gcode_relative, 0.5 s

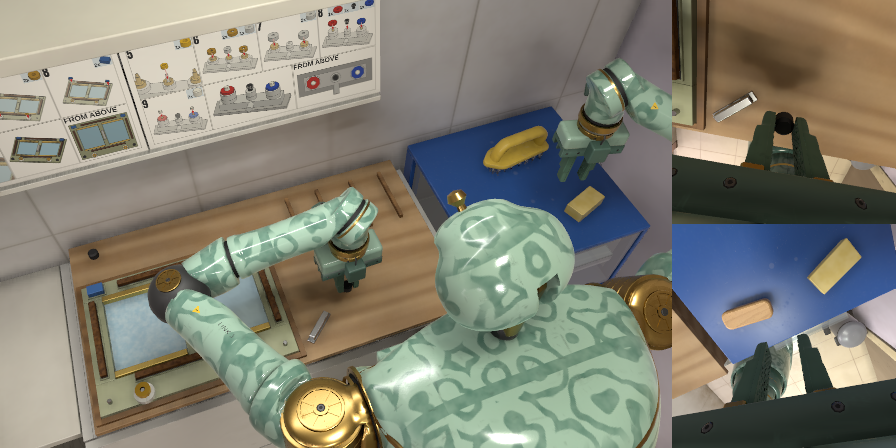R 400 -366 1059, 0 0 -100, -25 -97 0, 28. L 388 88 943, 1 -1 -100, 0 -100 1, 19. Base. Camera -158 325 1938, 55 -21 -81, -35 -94 1

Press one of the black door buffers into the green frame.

T1 G91 G1 X-0.1 Y0.3 Z0.1
T2 G91 G1 X-37.1 Y116.5 Z-8.9 A0.0 B0.0 C0.0 S0.0
